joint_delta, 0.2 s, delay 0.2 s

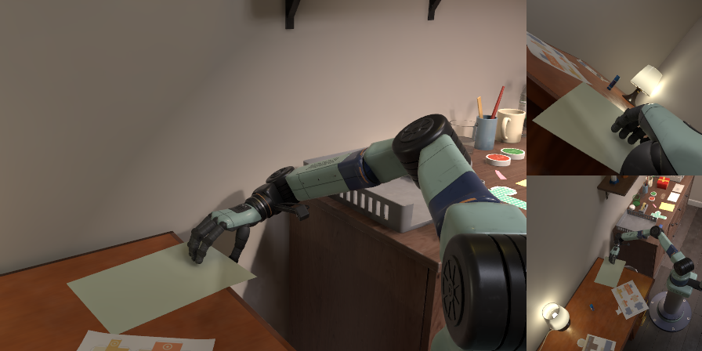R joints 36 85 55 54 11 79 -113, 626 50 746, -7 56 -83, -10 82 56, 68, tips 15 5 125, 21 89 125, 4 88 125, -13 86 122, -28 88 109. Camera -248 457 1278, 81 -49 -34, -52 -85 -1

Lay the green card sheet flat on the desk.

R484569539437546575484490t500504500i500494500m500494500r500495500l500495500
